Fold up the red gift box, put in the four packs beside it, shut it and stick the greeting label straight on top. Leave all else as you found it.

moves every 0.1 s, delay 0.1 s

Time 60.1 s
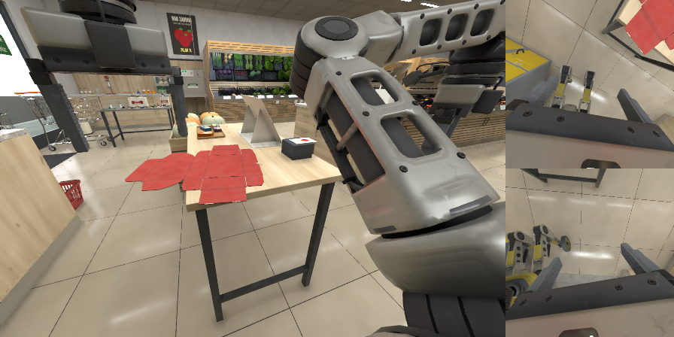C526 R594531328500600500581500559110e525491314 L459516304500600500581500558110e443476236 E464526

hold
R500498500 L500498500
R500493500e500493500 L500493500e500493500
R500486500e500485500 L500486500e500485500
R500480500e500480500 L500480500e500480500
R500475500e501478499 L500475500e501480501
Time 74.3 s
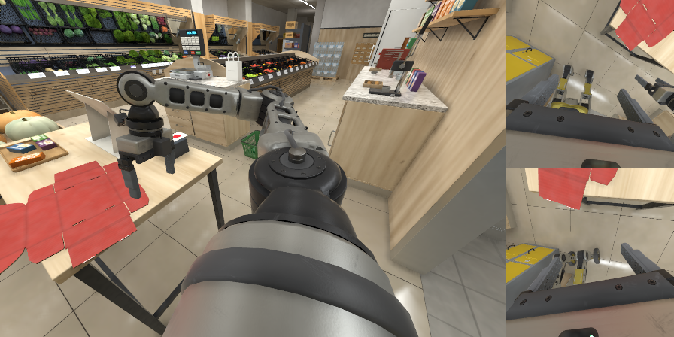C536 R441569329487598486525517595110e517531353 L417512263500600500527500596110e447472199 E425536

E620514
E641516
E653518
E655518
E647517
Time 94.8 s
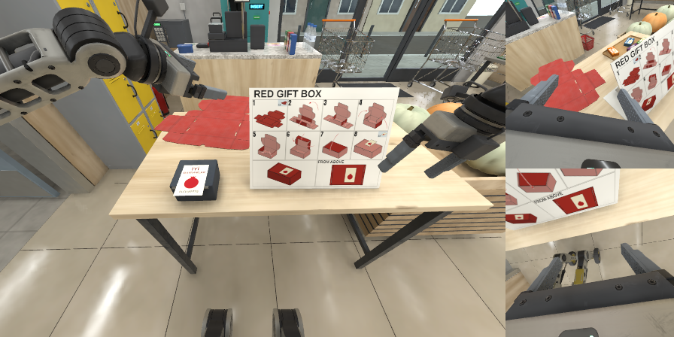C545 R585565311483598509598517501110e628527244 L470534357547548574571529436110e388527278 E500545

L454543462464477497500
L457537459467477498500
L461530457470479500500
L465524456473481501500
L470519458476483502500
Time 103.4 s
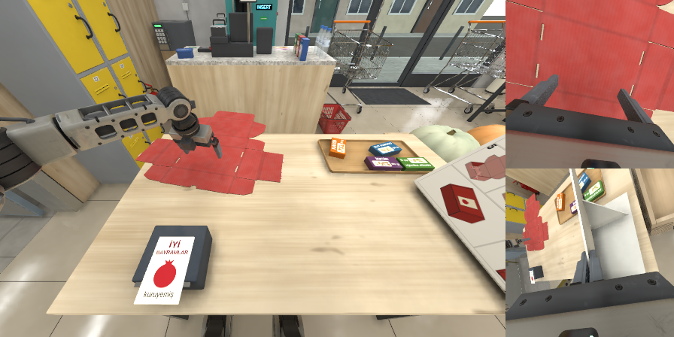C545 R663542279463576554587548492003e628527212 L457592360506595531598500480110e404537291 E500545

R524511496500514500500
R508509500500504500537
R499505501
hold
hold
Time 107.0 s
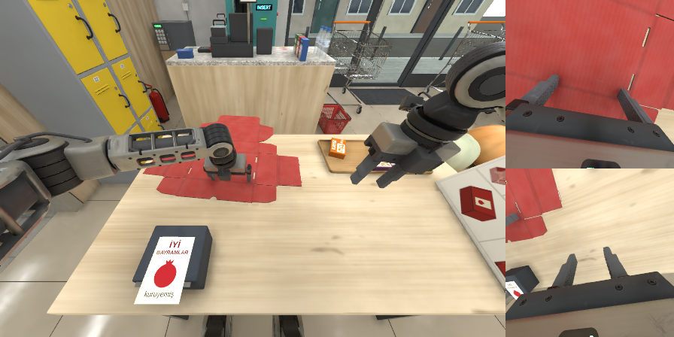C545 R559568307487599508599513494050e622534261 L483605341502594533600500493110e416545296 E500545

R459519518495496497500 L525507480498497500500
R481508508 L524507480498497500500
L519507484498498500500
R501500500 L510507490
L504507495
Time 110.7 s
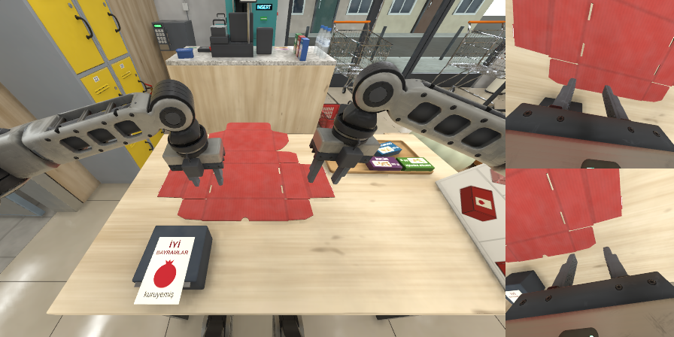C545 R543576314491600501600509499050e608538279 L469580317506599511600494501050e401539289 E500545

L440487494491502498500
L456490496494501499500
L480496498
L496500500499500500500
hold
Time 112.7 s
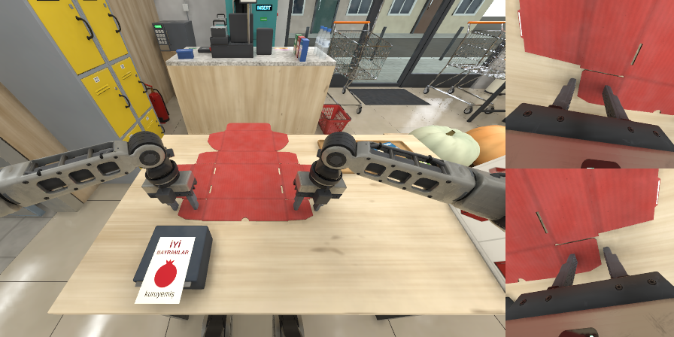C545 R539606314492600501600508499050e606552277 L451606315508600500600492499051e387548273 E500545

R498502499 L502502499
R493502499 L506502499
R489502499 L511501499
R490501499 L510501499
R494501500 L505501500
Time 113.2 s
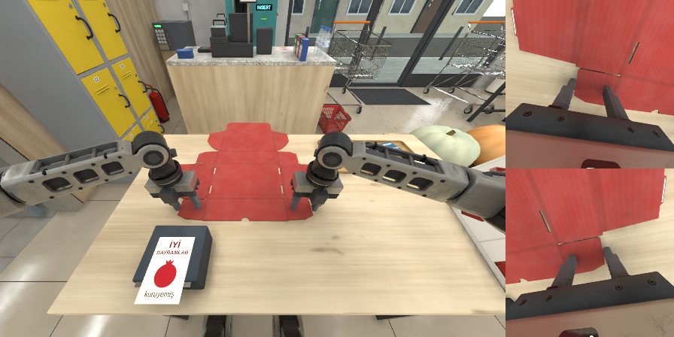C545 R537606314493600501600507499052e604552278 L453606314508600500600492499052e388548274 E500545

R495498500 L504498500
R495494500500499503500 L504494500
R494489500500499504500 L504489500500501497500
R494485499500500504500 L506485499500501496500
R491481499500500505500 L509481499500500495500
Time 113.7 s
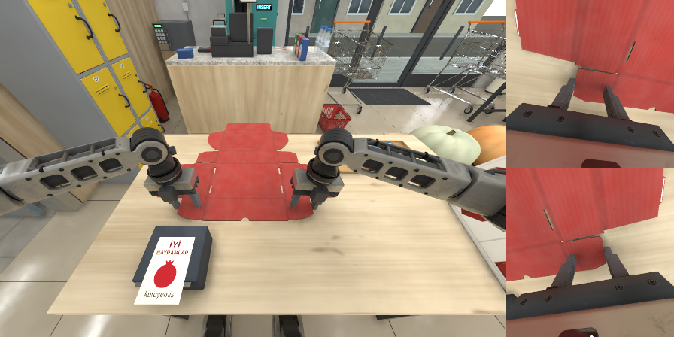C545 R537603314492600500600508499052e604552279 L453603314509600500600491499052e388547274 E500545

R488478500500500506500 L512478499500500494500
R483477500500500506500 L517477500500500494500e502492506
R482479500500499506500 L518479500500501494500
R494487500500499505500 L505487500500501495500
R510497500e513494490 L489498500
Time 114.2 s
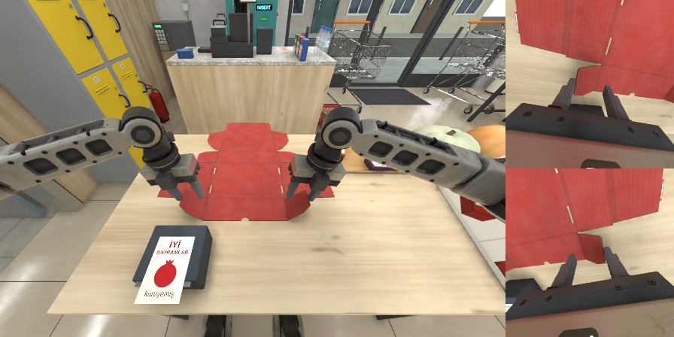C545 R531592314485599501599515499051e603549281 L458592314516599500599484499051e388543276 E500545

R519511499 L481512500
R518523499500500501500 L483523500
R510530500 L491529500
R500526501500500501500 L500526500
R492508500500500503500 L507508500500500497500
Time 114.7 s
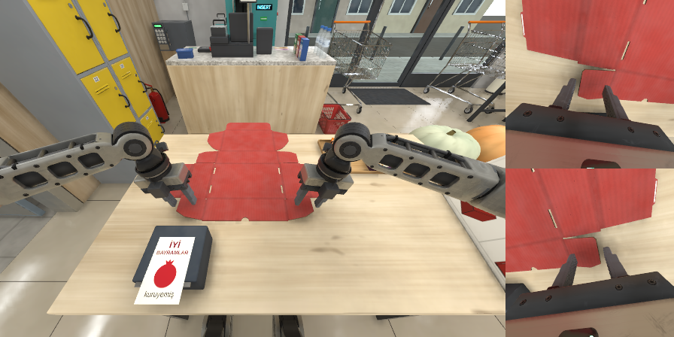C545 R538601313483598500598517499050e609550275 L451601314518598500598482499050e385545270 E500545

R488489500500500506500 L512489500500500494500
R486479500500500508500 L514479500500500492500
R484478500500500508500 L516479499500500492500
R480480500500500509500 L520481499500500491500
R477482500500500510500 L523483500500500490500
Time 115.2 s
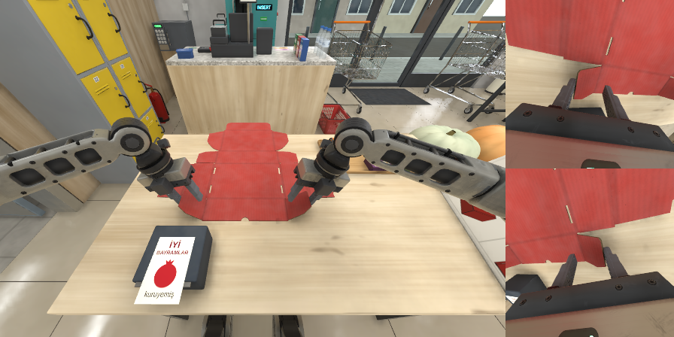C545 R532595314472596500596528499050e608550275 L458595314528596500596472499051e385545270 E500545

R474487500500500511500 L526486500500500489500
R472492500500500512500 L528491500500500489500
R471497500500500512500 L530496500500500488500
R469501500500500512500 L531502500500500488500e506509504
R470510500500500509500 L529511500500500491500e508510506
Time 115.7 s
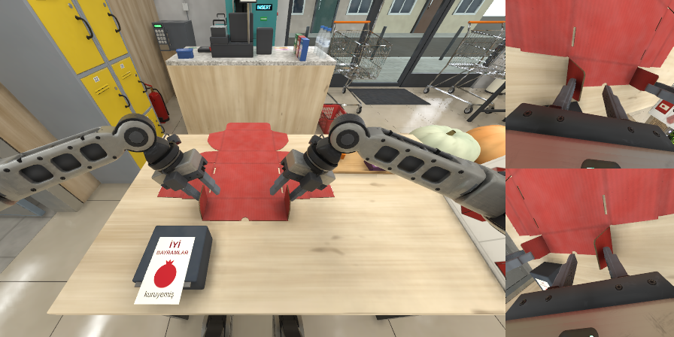C545 R517590314453588500588547499050e605553277 L472590314547588500588453499050e387548273 E500545

R473518500500500505500 L526517500500500495500
R481522500e488510505 L520521500500500498500
R488520500 L513521500
R494512500 L506513500
hold
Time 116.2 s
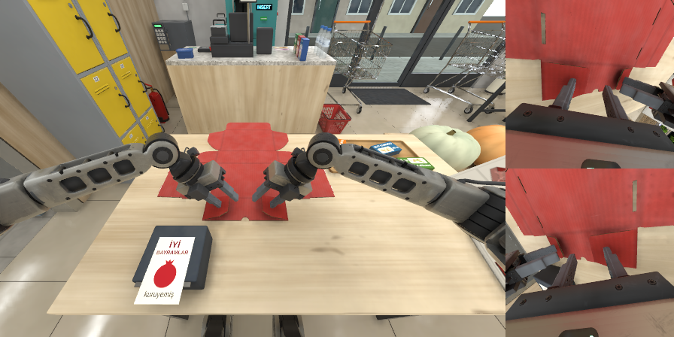C545 R507599314447585500585553499050e599559279 L483599314553585500585447499050e392553276 E500545

hold
hold
R518482500500500492500 L483481500500500508500
R536465501500500484500 L464464501500500516500
R549463505501500481500 L451463505501500519500
R554474510501500482500 L446475510501500518500
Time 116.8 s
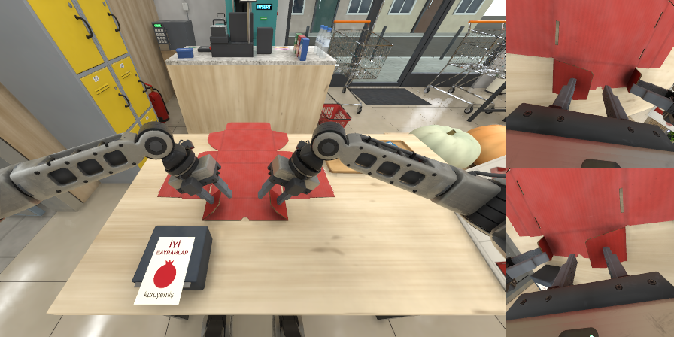C545 R513592314457590501590543499050e601554281 L476592314543590500590457499050e391548277 E500545

R555488522502500484500 L445488522502499516500
R551499533503500486500 L449499533503499514500
R536506546504501490500 L465506546504500510500
R519509556506501493500 L482509556505500506500e517497520
R508510561507500496500e477495521 L492511562506500504500
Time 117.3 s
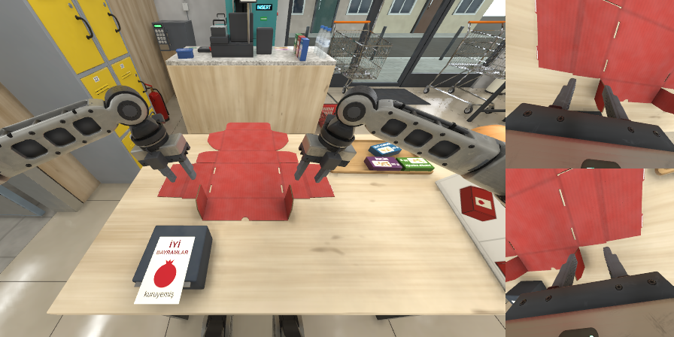C545 R539586328482598505598518500050e605545281 L451586328518598505598482498050e388541277 E500545

R504510562507500497500 L496511563507500504500
R501511563507500497500 L500512562508499503500
R498516560507500496500 L503516560508499503500
R494525552507501497500 L506525552507500503500
R492532541506501497500 L509532541505500503500
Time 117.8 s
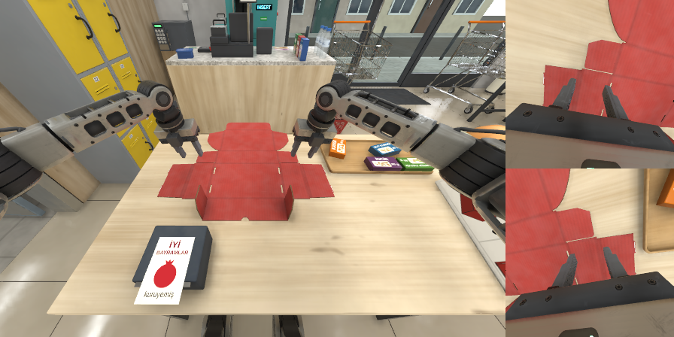C545 R542593360489598516599511501050e589544292 L449593361512598516599488498050e404542290 E500545

R494524523 L507523523
R496509508 L503509508502500501500
hold
hold
hold
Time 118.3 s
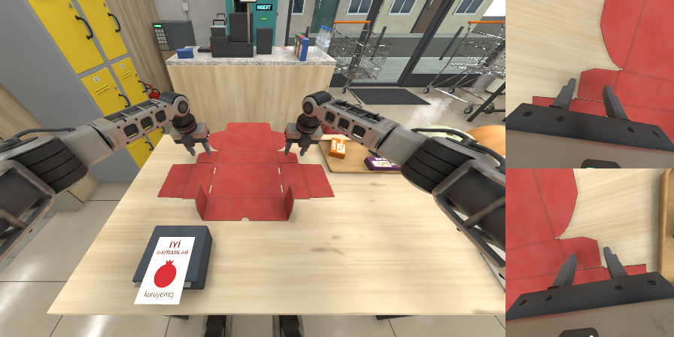C545 R540602371492598521600508501050e579546296 L451602372509597521600492497050e415545295 E500545

hold
R499507501 L501507501
R497513502 L502513501
R493511501 L506511501
R490504500 L509504500
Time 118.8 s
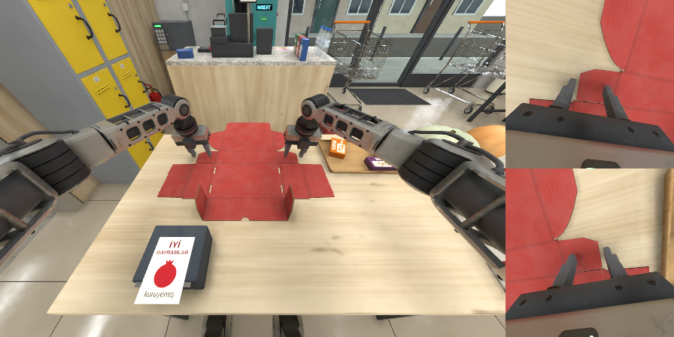C545 R539605371492597521600508501050e578548296 L451605372509597521600492497050e416546295 E500545

R492501500 L509501500
L505500500
R496498500 L505497500
R495494500500499502500 L505493500500500498500
R495489500500499503500 L505489500500500497500
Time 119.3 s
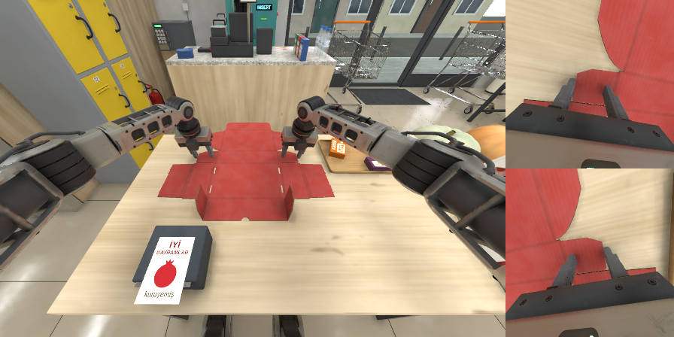C545 R537605371493598521600507500051e576548297 L453605372508598521600493497052e417546296 E500545

R494485499500499504500 L506485500500501496500
R491481499500499504500 L509481500500502496500
R487478500501499505500 L513478500500501495500
R483476500501499506500e500490503 L517477499500501494500e499490502
R482478499500498506500 L518478499500502494500
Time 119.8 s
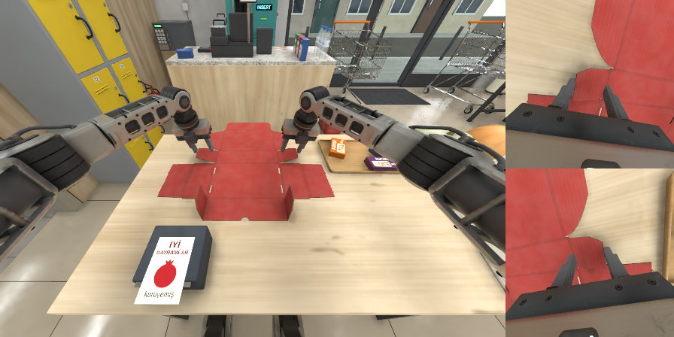C545 R536597371488597521599512501052e578545297 L455597372512597521599488497052e416544296 E500545

R494486499 L506487499
R510498500 L490497500
R520512501 L480512500
R518524500 L482523500
R510530500 L491529500
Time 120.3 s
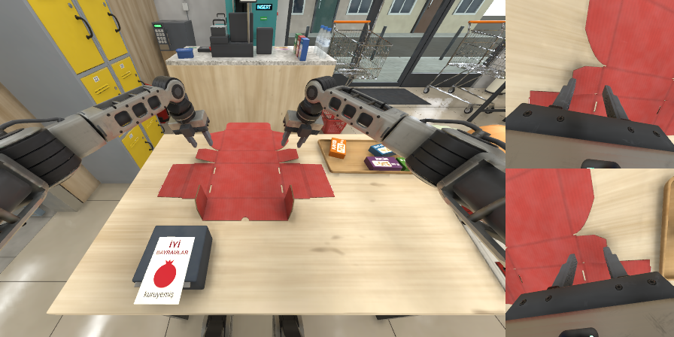C545 R536593371483596521599517503050e580543297 L454593372517596520599484495050e414542295 E500545

R500525500500500501500 L500525500500500499500
R492507500500500503500 L508508500501501497500
R487489499500499506500 L512489500501501494500
R485479500500498508500 L514479500500501492500
R484478499500498508500 L516479499500502492500
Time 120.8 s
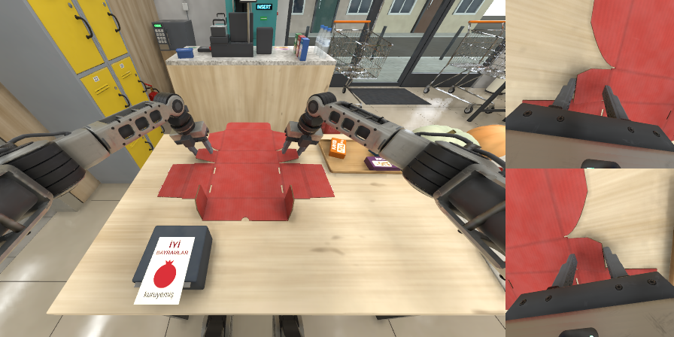C545 R536600371479595521598521503051e581548295 L454600372522595521598479494051e413546294 E500545

R480481499500498509500 L520481499500502491500
R477483499500498510500 L523482499500502491500
R474487500500497510500e494497503 L526486500500502490500
R472491500500497511500 L528491500500503489500
R471496500500498512500 L529497500499503488500e508504501
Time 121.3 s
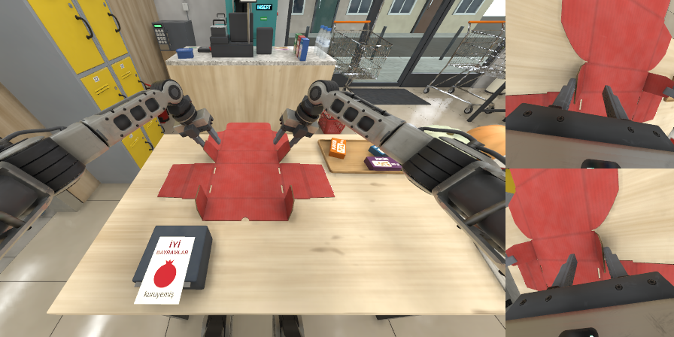C545 R525590371463591520593537507050e579546296 L465590371537591520593464492051e414545295 E500545

R469502499500498512500 L531502500500503488500e509506502
R470511499500498508500 L530511500500502491500
R473518500500499504500 L527518500
R480521501500499502500 L520521500500500498500
R488520500 L513521500
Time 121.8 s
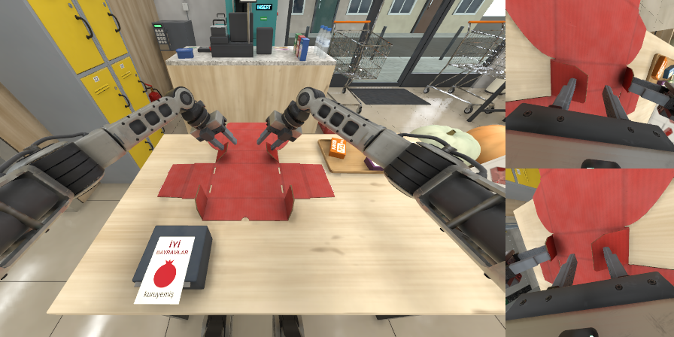C545 R510593371448583518585551510050e573550297 L480593371553583517585449488051e421549296 E500545

R494512500 L506513500
R498505500
hold
hold
R518481500500502492500 L482481500500498508500
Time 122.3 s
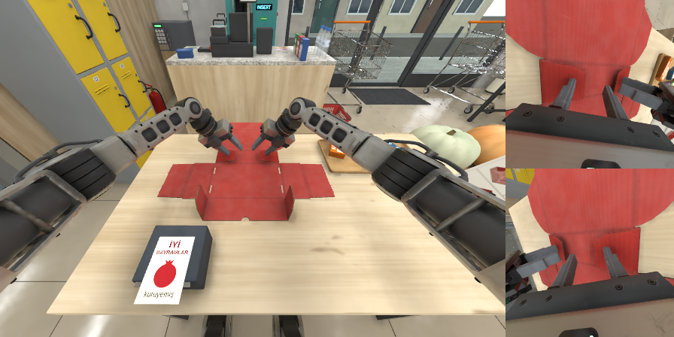C545 R507598371447583518585552511050e569553297 L484598371553583518585448488050e423551296 E500545

R537464500500504484500 L463464500500497516500
R552462498500504481500 L448462498500496519500
R557476493498504482500 L443476493498496519500
R557492483496503483500e532485492 L442492483496497517500e471484489
R551504470494502486500 L448504470494497514500e467491485
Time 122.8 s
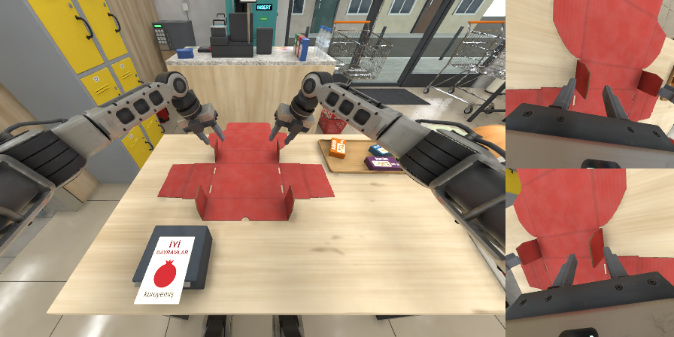C545 R526585370470593520595529505050e579543297 L464585370530593519595471493050e414541296 E500545

R535514455492502490500 L464514455491498510500
R522519446490501493500 L478519446490499507500
R527520449490500495500 L474520450491500505500
R538520459492500496500 L462520459492500504500
R540526470494500498500 L460526470494500503500
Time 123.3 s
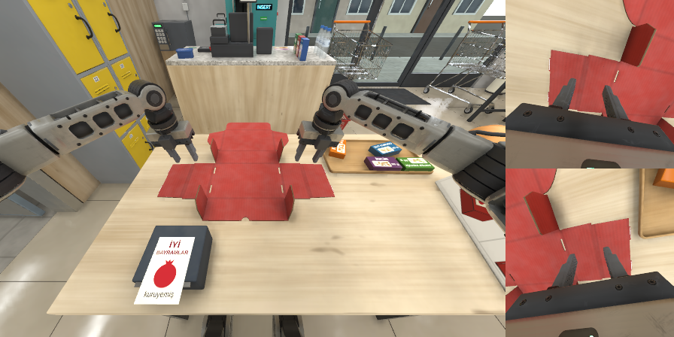C545 R546592347488599507599512500050e597544287 L444592348512599507599488499050e397541285 E500545

R534531479495500498500 L466531479495500502500
R520522489 L480522489
L493508497
hold
R500500500
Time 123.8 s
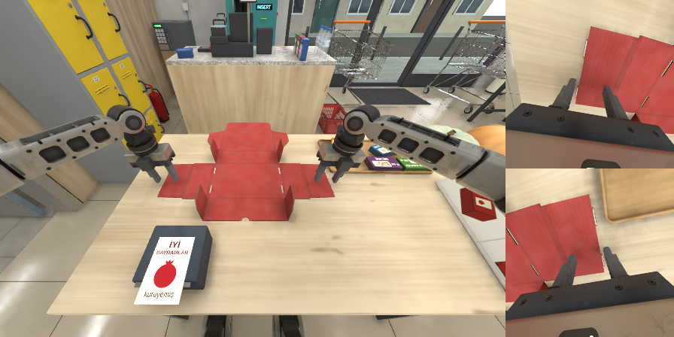C545 R560602337491600500600509499050e606547278 L430602338509600500600491499050e389544276 E500545

R500501500 L500501500
R500507500 L501507500
R498513500e499500501 L502513500
R494511500e497501503 L506510500
R490503500 L509503500
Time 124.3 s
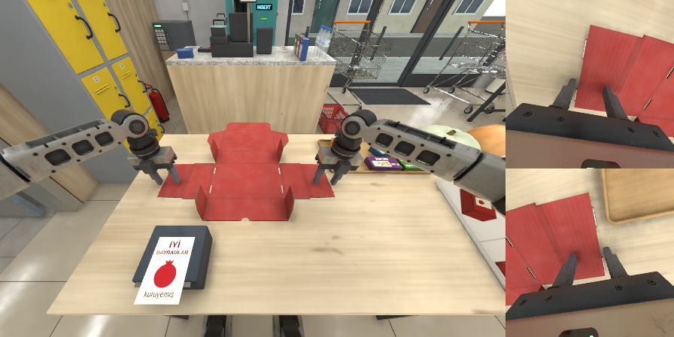C545 R559606337492600500600508499050e606548278 L431606338509600500600491500051e389545276 E500545

R491502500 L509501500
R494501500
R495498500
R495494500
R494490500500499501500
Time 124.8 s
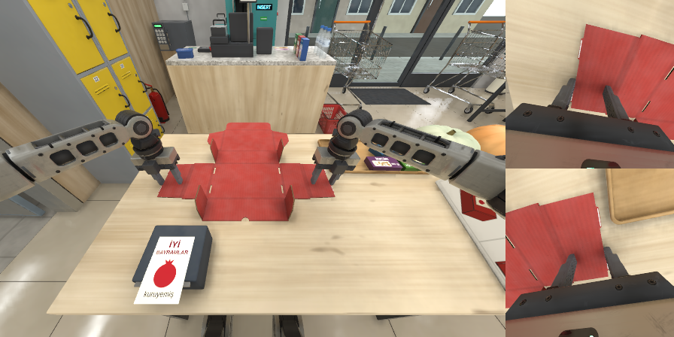C545 R558605338493600500600507499052e605548280 L432605338507600500600493500052e390546277 E500545

R493488500500500499500
R491484500500500496500
R487481500500499493500
R482481500500499489500
R480484500500499486500
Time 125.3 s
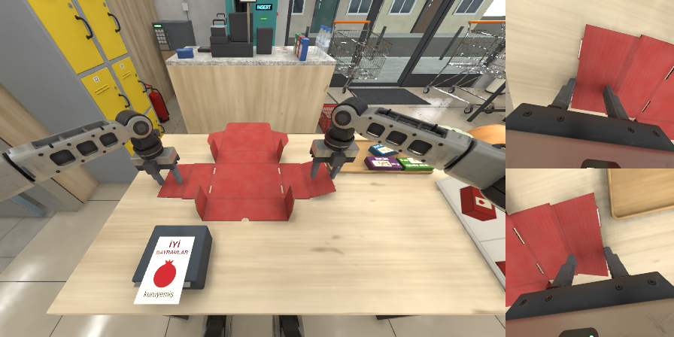C545 R556597338503600500600497499052e603545283 L432606338507600500600493500052e390546277 E500545

R482491500500499486500 L505501501
R487499500500500487500
R491503500500500488500
R489504499500499489500e479493513
R478502499500499492500e475486515
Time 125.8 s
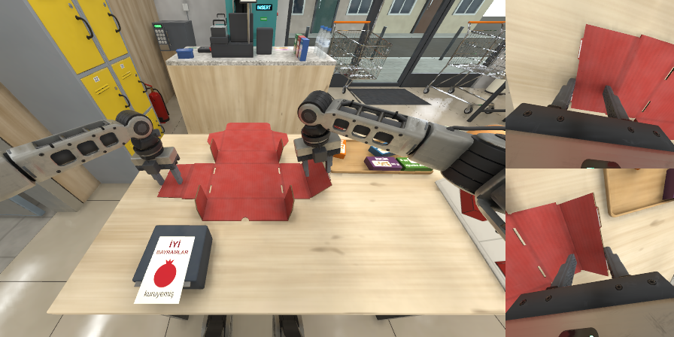C545 R551593338531595500595469498053e591542292 L432606338507600500600493500052e390546277 E500545

R466501499500499497507e472485515
R461503500499499507500e479493510
R463509500499499515500e493504502
R473514500500500518500e505509497
R482517500500500517500e510511495
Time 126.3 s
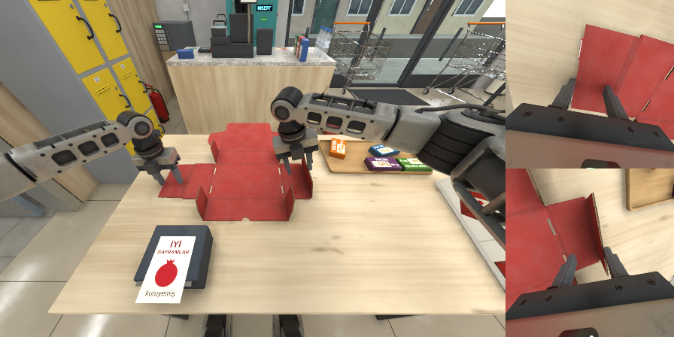C545 R535591338529596501596471499051e580536299 L432606339507600500600493500052e391546278 E500545

R488518500499500516500e513513493
R487515500500499516500e512514493
R484519500500500517500e511520491 L502501500
R483525500500500518500e510525490
R490518500500500512500e507518492
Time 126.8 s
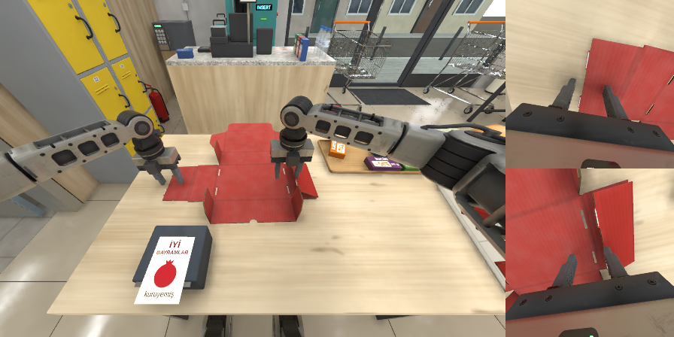C545 R527600338500600500600500499050e584542295 L433606338508600500600492500051e390546277 E500545

R496506500
hold
hold
R504484501500500502540
R511468502500500504540
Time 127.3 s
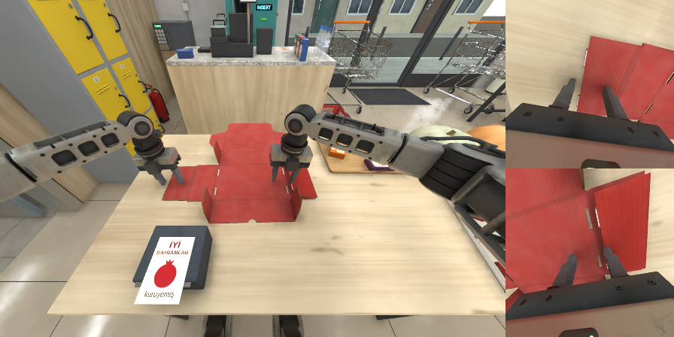C545 R525602338493600500600507499054e586547293 L433606338508600500600492499051e390546277 E500545

R524470507500500505540
R532487510500500505500
R526511509500500504500
R513529505500500504500
R504524502500500503500
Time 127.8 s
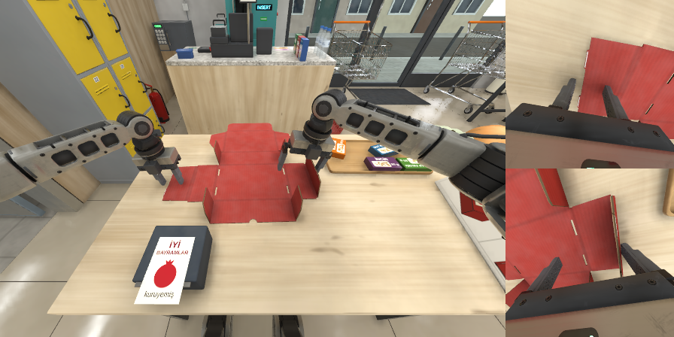C545 R536596341485599501599515499110e594544289 L433606338508600500600492499051e390546277 E500545

hold
R499501500
hold
hold
hold
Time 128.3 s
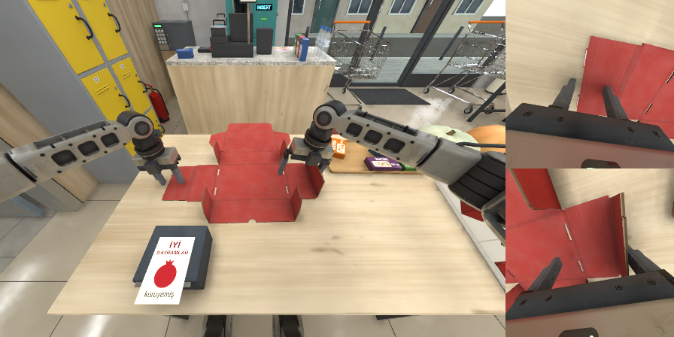C545 R537600341483598501598517499110e595547288 L433606338508600500600492499051e390546277 E500545

R501506500500499500500
R501511500500497500500 L501501500
R499509500 L504501497
R496502501 L507501495500499500500
R497500500 L509501493500498499500
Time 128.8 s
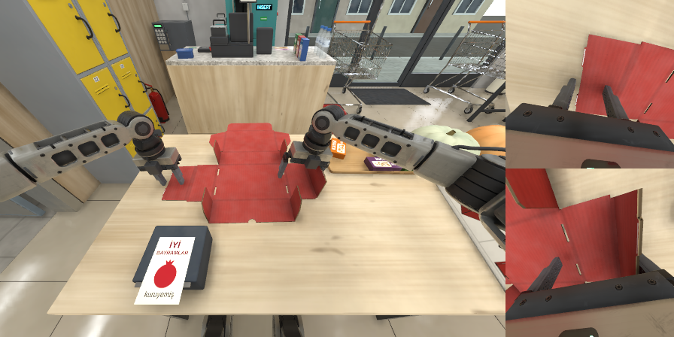C545 R537604341483598500598517502110e595549287 L434606338508600500600492499051e390546277 E500545

L509501493500498499500
L507502495
L505501498
L504498499
L504494499
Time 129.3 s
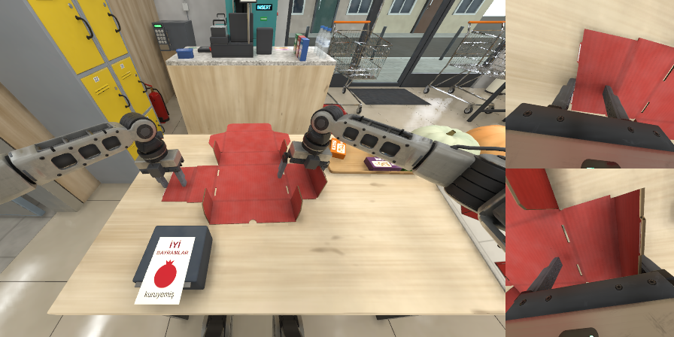C545 R537604341484599500599516502110e595549288 L436606336508600501600492502052e390546277 E500545

L504490500500500500500
L505487501500500501500
L508484501500500504500e505491509
Re500498501 L511481501500501507500
L516481501500501512500
